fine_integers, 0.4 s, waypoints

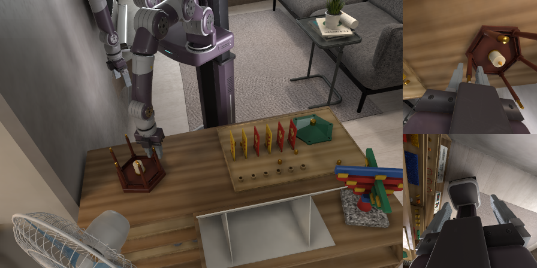R 329 -117 170, 0 -1 -100, 0 -100 1, 94. L 468 368 130, -1 0 -100, 61 -79 -1, 32. Base. Camera 769 1152 996, -40 -60 -70, -77 63 -10
32878,-11733,17003,31357,8,34,9400,46783,36850,12956,-29682,-10105,97,3178,0,0,0

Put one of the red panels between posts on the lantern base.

32897,-11695,17000,31359,8,19,9400,45929,37353,19170,-29648,-10231,85,3178,-1,-4,1
